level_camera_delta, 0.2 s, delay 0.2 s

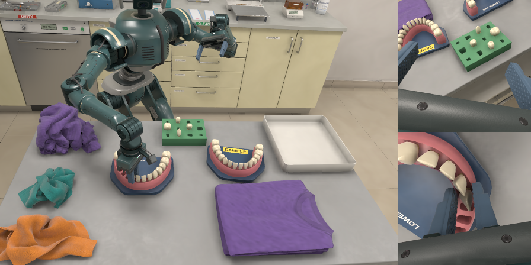R -162 806 746, 0 100 1, -36 0 -93, 21. L 92 594 1288, -24 44 -86, -81 39 43, 110. Base. Camera 870, 5 62 78, 100 -8 0

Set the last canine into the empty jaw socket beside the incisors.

R500454502500496500500 B500500500
